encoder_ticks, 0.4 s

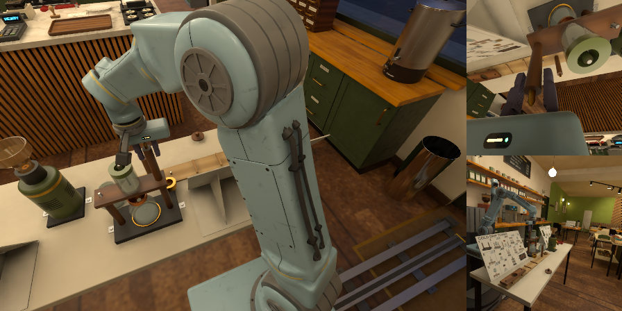R joints -25 17 4 103 -20 70 14, 458 219 276, -1 0 -100, 6 100 0, 29. Torso joints 459. Base. Camera 13 154 697, 62 -26 -74, -38 -92 0
1761,2243,2097,3223,1816,2848,2205,29,459,0,0,2048

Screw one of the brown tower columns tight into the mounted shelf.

1839,2231,2197,3246,1786,2840,1693,29,459,0,0,2048
